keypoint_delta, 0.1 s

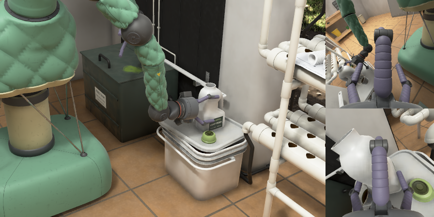R 204 841 1538, 84 17 51, 52 -3 -85, 102. L -131 659 1689, -8 17 -98, -100 -3 8, 102. Camera 1187, 1 49 87, 100 -2 0

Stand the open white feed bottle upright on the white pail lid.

R496499497499500500499500499 L500500500
